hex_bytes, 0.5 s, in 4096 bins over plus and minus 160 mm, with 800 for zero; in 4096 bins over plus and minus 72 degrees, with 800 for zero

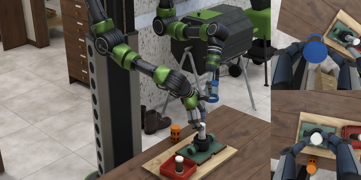R 237 904 1486, 34 92 -20, -51 0 -86, 24, tips 0 -21 144, 12 21 146, -12 20 146. L 304 813 1654, 0 100 0, -38 0 -93, 48, tips 0 33 145, 12 -33 146, -12 -32 146. Base. Camera 1844, -2 44 90, 100 4 0

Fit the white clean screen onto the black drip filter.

7F980181C800800800BD980076E81F800888817800879817800800800800800800BCD800800800800800800800800800800800800
